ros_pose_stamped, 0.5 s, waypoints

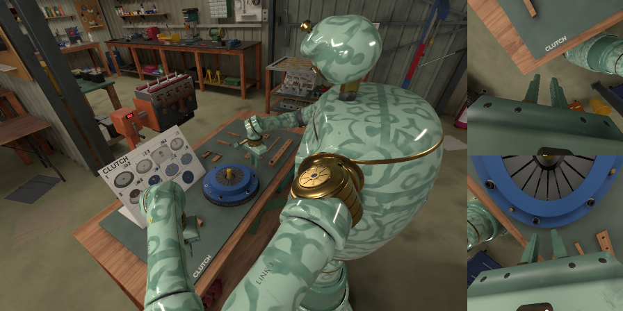R 355 -199 98, 1 0 -100, 88 -48 0, 25. L 347 349 208, 0 0 -100, -79 -62 0, 21. Base. Camera 60 553 750, 38 -71 -59, -90 -43 -7
right_pose: {position: {x: 0.3546, y: -0.1990, z: 0.0976}, orientation: {x: 0.860, y: 0.510, z: 0.004, w: 0.000}}
right_gripper: {position: 0.0247}
left_pose: {position: {x: 0.3469, y: 0.3491, z: 0.2082}, orientation: {x: -0.899, y: 0.438, z: -0.003, w: 0.000}}
left_gripper: {position: 0.0211}
base: {forward: 0.0000, left: 0.0000, turn_left: 0.000}

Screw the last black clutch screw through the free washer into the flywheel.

right_pose: {position: {x: 0.3062, y: -0.3233, z: 0.0740}, orientation: {x: 0.936, y: 0.353, z: 0.001, w: 0.001}}
left_pose: {position: {x: 0.3469, y: 0.3493, z: 0.2080}, orientation: {x: -0.899, y: 0.438, z: -0.002, w: 0.000}}
base: {forward: -0.0002, left: -0.0001, turn_left: 0.000}
